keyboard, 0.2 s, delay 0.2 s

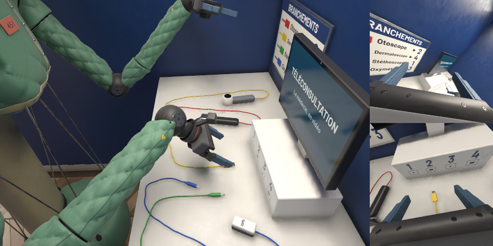R 91 547 528, 74 67 9, 10 3 -99, 110. L 142 255 961, 69 7 -72, -66 -33 -67, 110. Camera 635, -4 63 77, 100 6 0

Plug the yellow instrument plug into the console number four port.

R> a2 f2
